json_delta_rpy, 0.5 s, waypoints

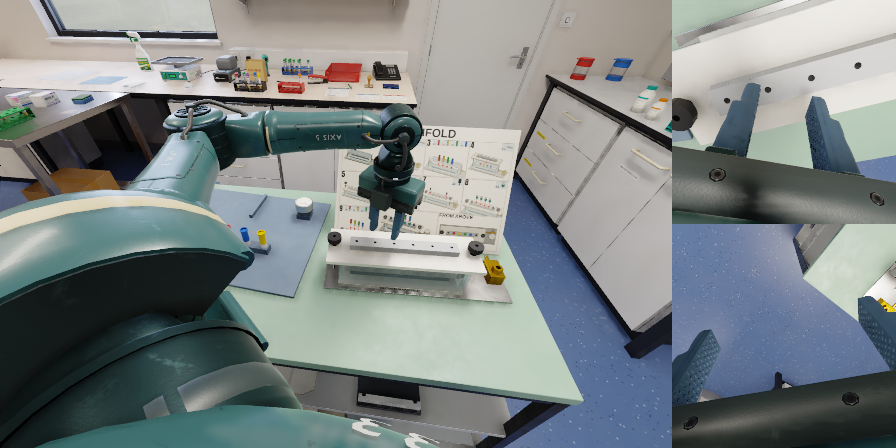R 397 -127 442, 0 0 -100, 0 100 0, 110. L 450 310 140, 1 0 -100, 22 -98 0, 38. Base. Head 47 40. Camera 87 63 512, 52 56 -64, 74 -68 0

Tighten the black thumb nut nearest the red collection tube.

{"right": {"position": {"x": -0.2, "y": -0.3, "z": 0.0}}, "left": {"position": {"x": -39.2, "y": 43.6, "z": -0.1}, "rotation": {"roll": 0.0, "pitch": 0.4, "yaw": 53.9}}, "base": {"forward": 0.2, "left": -0.2, "turn_left": 0.0}, "head": {"pan": -0.1, "tilt": 0.0}}
